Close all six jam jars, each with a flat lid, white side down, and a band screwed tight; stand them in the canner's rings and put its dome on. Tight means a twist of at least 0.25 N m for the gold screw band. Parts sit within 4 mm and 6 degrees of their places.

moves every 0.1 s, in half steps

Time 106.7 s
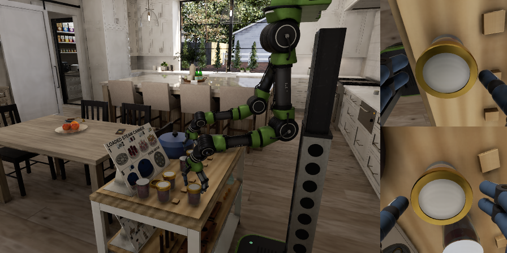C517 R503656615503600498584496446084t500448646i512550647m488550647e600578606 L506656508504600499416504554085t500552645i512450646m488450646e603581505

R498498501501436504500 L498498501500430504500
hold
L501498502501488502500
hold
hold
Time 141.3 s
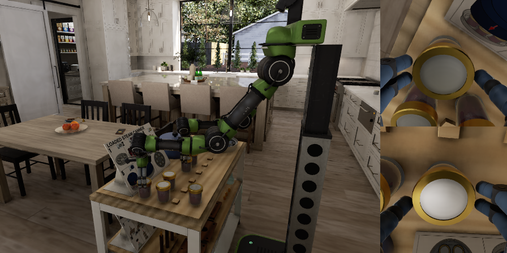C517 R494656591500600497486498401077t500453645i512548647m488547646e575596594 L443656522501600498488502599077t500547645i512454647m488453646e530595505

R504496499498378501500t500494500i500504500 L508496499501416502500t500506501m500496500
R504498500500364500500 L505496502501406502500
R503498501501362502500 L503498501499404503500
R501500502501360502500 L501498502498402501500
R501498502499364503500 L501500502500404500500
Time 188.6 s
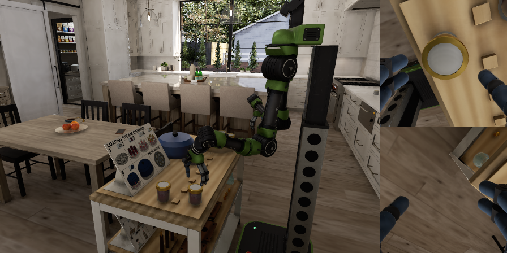C517 R636646720498600499407498462083t500449645i512550647m488549647e648614635 L507645508501600499432502573084t500551645i512450646m488450646e592613534

L500566500
L501586502
L503582501
L502556499
hold
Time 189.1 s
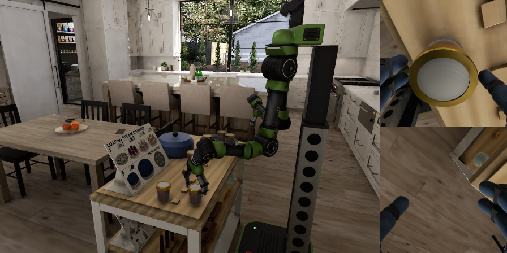C517 R636646720498600499407498462083t500449645i512550647m488549647e648614635 L506660508502600499432502573084t500551645i512450646m488450646e594613536

L502506499
hold
hold
Lt500495500i500505500m500506500
Lt500487500i500513500m500513500
Lm500513500
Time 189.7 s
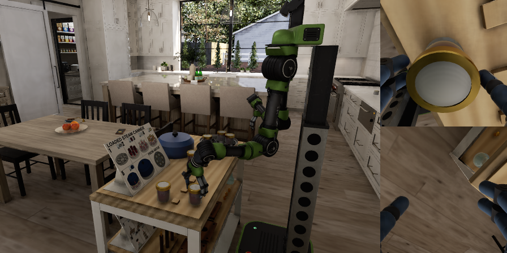C517 R636646720498600499407498462083t500449645i512550647m488549647e648614635 L506661508501600499432502573076t500547645i512454646m488454646e594613536

Lt500488500i500513500m500513500
Lt500488500i500512500m500512500
Lt500494499i500503500m500503500
Lt500483497i500511499m500511499
Lt500473492i500519496m500520496
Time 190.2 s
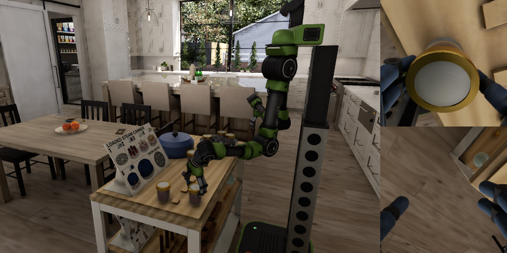C517 R636646720498600499407498462083t500449645i512550647m488549647e648614635 L506661508501600499432502573060t500539645i512463647m488462646e594613536

L504494499t500470491i500522495m500523495
L503474503500500500500t500470491i500525494m500526494
L506448510500502500500t500471492
L514428535500510500500
L526424565500520500500
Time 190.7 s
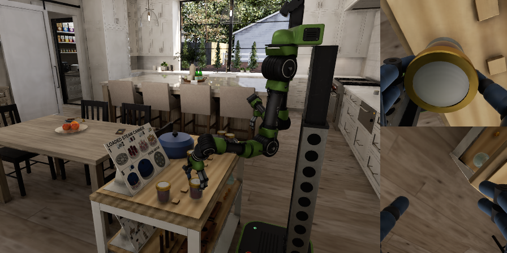C517 R636646720498600499407498462083t500449645i512550647m488549647e648614635 L508653512501600498434502575057t500536644i512463647m488462646e595613536

L535436592500528500500
L540454605500534500500
L542470610500540500500
L543480612502544499500
L543488612502544499500
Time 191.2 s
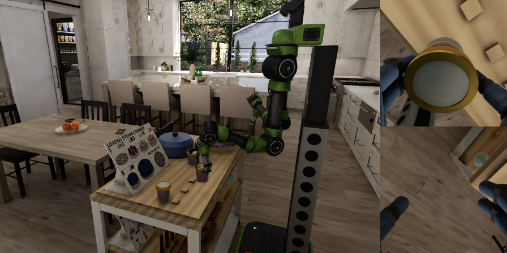C517 R636646720498600499407498462083t500449645i512550647m488549647e648614635 L516645532501600497455503589057t500536644i512463647m488462646e603614540

L541492608502544499500
L541496607502546499500
L539498603502546499500
L538498601502546499500
L538498599502546499500
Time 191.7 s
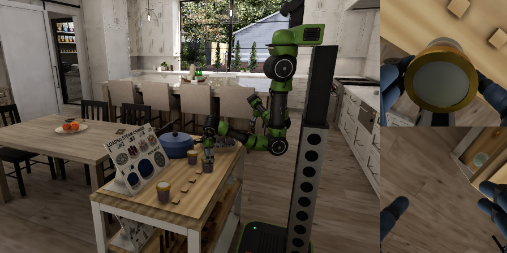C517 R636646720498600499407498462083t500449645i512550647m488549647e648614635 L524645556500600497487503599057t500536644i512463647m488462646e609614541

L537498597502546499500
L537498597502546499500
L537496597502546499500
L538496599502546499500
L536498600502546499500
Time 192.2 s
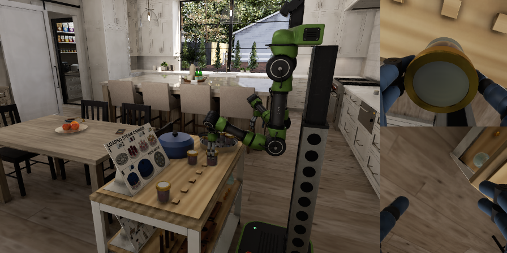C517 R636646720498600499407498462083t500449645i512550647m488549647e648614635 L533644580499600497526503597057t500536644i512463647m488462646e608614539

L538498601502546499500
L537498604502546499500
L540496605502544499500
L540498609502544499500
L543498612502544499500
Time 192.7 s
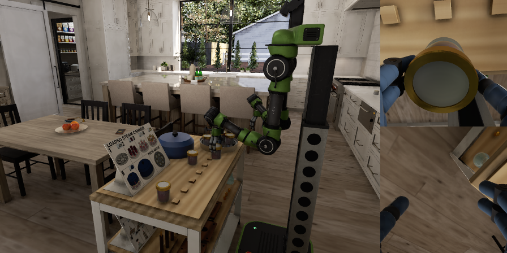C517 R636646720498600499407498462083t500449645i512550647m488549647e648614635 L541645600499600497554503584057t500536644i512463647m488462646e601614542

L542498615502544499500
L544496616502544499500
L543496617502542499500
L544496616502540499500
L543496617502538499500
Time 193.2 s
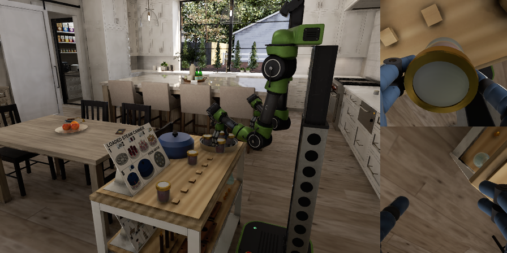C517 R636646720498600499407498462083t500449645i512550647m488549647e648614635 L551645628498600497580503560057t500536644i512463647m488462646e592612554

L544496616504536499500
L544496616502534499500
L544496616502532499500
L544496614502530499500
L544496614502528499500
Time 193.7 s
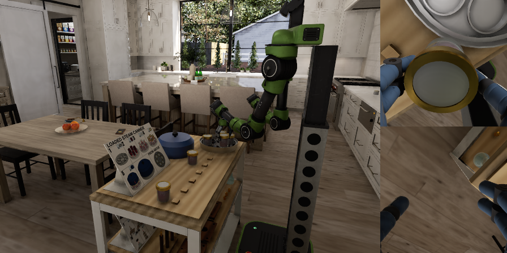C517 R636646720498600499407498462083t500449645i512550647m488549647e648614635 L561645654498600498592503538057t500536644i512463647m488462646e586607572

L543494612502526499500
L541494608502522499500
L535494592502518499500
L528494571503514501500
L516494541
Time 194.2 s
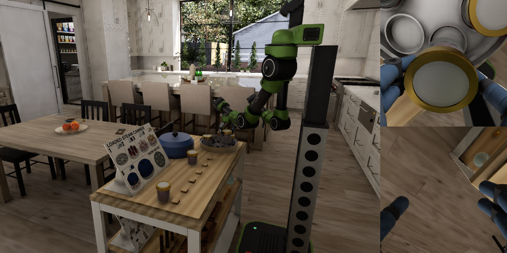C517 R636646720498600499407498462083t500449645i512550647m488549647e648614635 L568645675498600499597502524057t500536644i512463647m488462646e584597590

hold
L503496501502500499500
hold
L501496497
hold
hold
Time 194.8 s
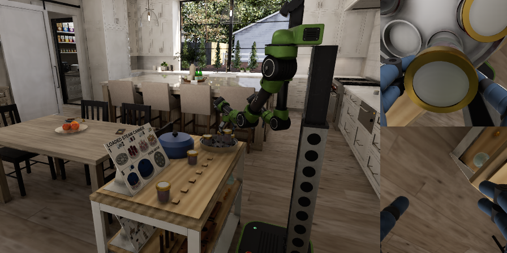C517 R636646720498600499407498462083t500449645i512550647m488549647e648614635 L569645677498600499597502523057t500536644i512463647m488462646e584596592

L503510497501500502500
L503532497500500504500
L503556497
L502570499
L501568497501500502500
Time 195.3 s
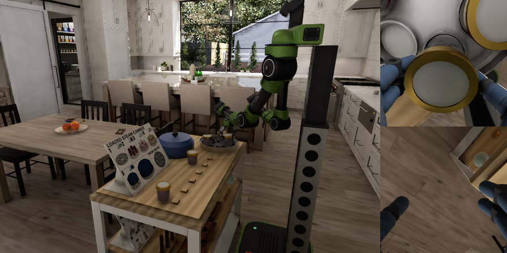C517 R636646720498600499407498462083t500449645i512550647m488549647e648614635 L569655677496600499597504523057t500536644i512463647m488462646e584596592

L501552497t500472493i500526494
L501528497
hold
hold
hold
L501496497
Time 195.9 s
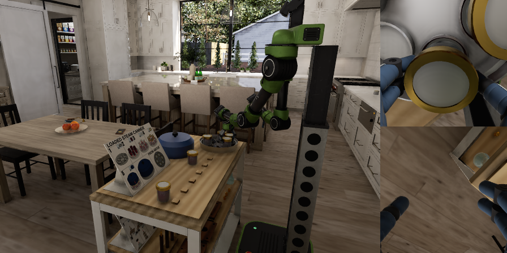C517 R636646720498600499407498462083t500449645i512550647m488549647e648613635 L569660677496600499597504523057t500536644i512463647m488462646e584596592

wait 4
L501496497
hold
hold
hold
L501500497t500481497i500517497m500518497
L501502497t500496500i500504500m500504500
L501504497t500501500i500499500m500499500
Lt500502500i500497500m500497500
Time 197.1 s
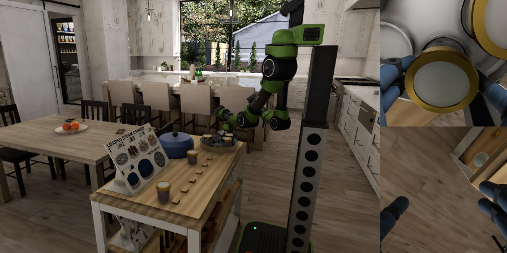C517 R636646720498600499407498462083t500449645i512550647m488549647e648613635 L569660677496600499597504523060t500538645i512462647m488461647e584596592

Lt500503500i500497500m500497500
Lt500505500i500495500m500495500
Lt500513500i500489500m500489500
Lt500511500i500491500m500491500
Lm500494500
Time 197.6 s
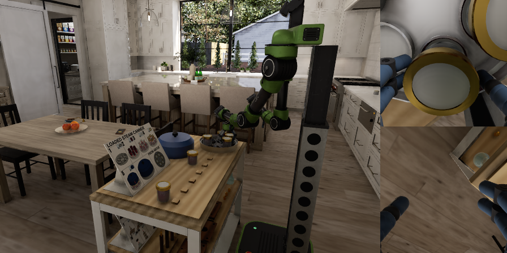C517 R636646720498600499407498462083t500449645i512550647m488549647e648614635 L569661677496600499597504523080t500549645i512452647m488452647e585596592

hold
R497498493500498500500 L501492497t500500501
R482498481500492500500 L501474497
R462498466500482500500 L496452491500498500500
R437498445500470500500 L484428470500494500500
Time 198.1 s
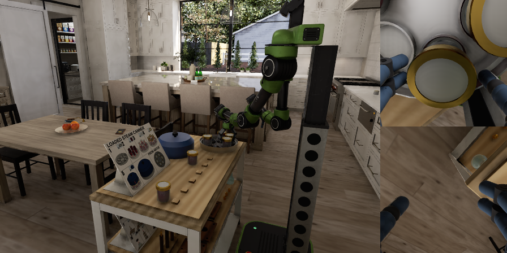C517 R633646718498600499409498458083t500449645i512550647m488549647e650613633 L569657677496600499597504523084t500551646i512451647m488450647e585597592

R420498431500460500500 L468422442500488500500
R408498421501450502500 L447438407500480500500
R404496418501446502500 L431462383500474500500
R402496417501442502500 L424480369500466500500
R400498417499440503500 L420490366497462499500
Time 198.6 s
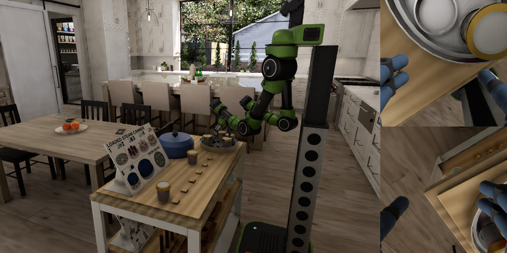C517 R613646701499600499430499428083t500449645i512550647m488549647e659612629 L557645657496600500592504538084t500551646i512451647m488450647e584605576

R400498417499438503500 L420496366497458499500
R400498417498438501500 L420498366497456499500
R400498417498440501500 L423500367500454500500
R400498417499442503500 L421500368500452500500
R400498417499444503500 L420500366498450501500
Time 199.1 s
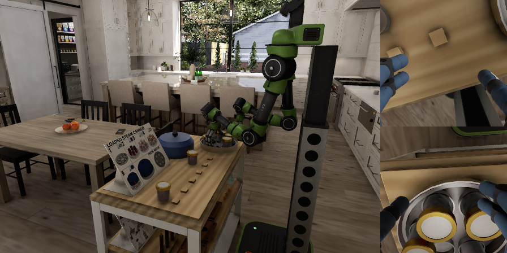C517 R593646686500600499465499406083t500449645i512550647m488549647e663612636 L541645631497600498577503564084t500551646i512450647m488450647e586611558

R400498417499446503500 L420500366498450501500
R400498417498448501500 L420500366498448501500
R400498417498452501500 L420500366498448501500
R398496418498456501500 L420500366498446501500
R397496416499458503500 L421500368498446501500
